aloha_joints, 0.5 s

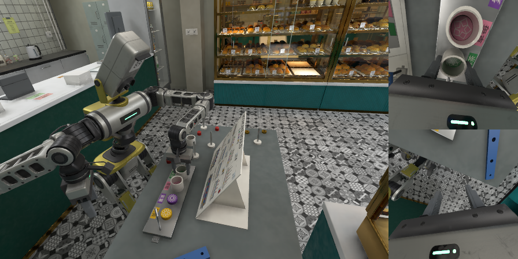R joints 125 88 -100 126 -74 109 -11, 294 -360 1043, 0 0 -100, 78 -62 0, 57. L joints 88 18 -94 108 -93 86 16, 360 8 897, 0 0 -100, -96 -29 0, 53. Torso joints 383. Base. Camera 783 -521 1529, -46 72 -52, 86 51 -6
[1.541, 0.317, -1.642, 1.877, -1.618, 1.499, 0.283, 0.48, 2.179, 1.539, -1.742, 2.192, -1.288, 1.911, -0.200, 0.52, 0.383, 0.000, 0.000, 0.000]

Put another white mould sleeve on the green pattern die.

[1.540, 0.317, -1.643, 1.878, -1.621, 1.498, 0.284, 0.62, 2.183, 1.526, -1.732, 2.200, -1.272, 1.912, -0.180, 0.70, 0.383, 0.000, 0.000, 0.000]
